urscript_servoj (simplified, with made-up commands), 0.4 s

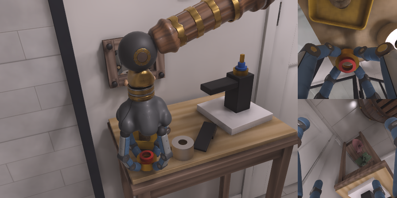R joints 52 45 -106 115 43 -97 -23, 496 -87 168, 0 0 -100, 0 100 0, 195, tips 0 -110 179, 109 0 179, 0 109 179, -109 0 179. L joints -7 55 103 73 -58 -70 29, 573 605 50, 0 1 -100, 27 -96 0, 47, tips 0 32 178, 32 0 178, 0 -34 178, -34 0 179. Torso joints 541. Base. Camera 112 815 485, 79 -39 -46, -48 -88 -7
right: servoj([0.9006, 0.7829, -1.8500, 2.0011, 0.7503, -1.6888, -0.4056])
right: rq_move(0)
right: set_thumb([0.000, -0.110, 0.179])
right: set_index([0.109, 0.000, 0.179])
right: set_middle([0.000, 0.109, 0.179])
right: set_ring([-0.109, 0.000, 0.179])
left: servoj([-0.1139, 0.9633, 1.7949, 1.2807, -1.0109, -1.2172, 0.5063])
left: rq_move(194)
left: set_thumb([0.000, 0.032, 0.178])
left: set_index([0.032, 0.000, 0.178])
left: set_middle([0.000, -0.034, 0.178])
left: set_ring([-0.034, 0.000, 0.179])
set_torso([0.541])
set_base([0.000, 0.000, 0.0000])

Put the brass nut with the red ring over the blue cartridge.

right: servoj([0.9007, 0.7834, -1.8491, 2.0028, 0.7511, -1.6902, -0.4050])
left: servoj([-0.2911, 1.0981, 1.8815, 1.5170, -1.0835, -1.2646, 0.8139])
left: rq_move(213)
left: set_thumb([0.000, 0.021, 0.173])
left: set_index([0.018, 0.000, 0.172])
left: set_middle([0.000, -0.018, 0.171])
left: set_ring([-0.018, 0.000, 0.171])
set_torso([0.540])
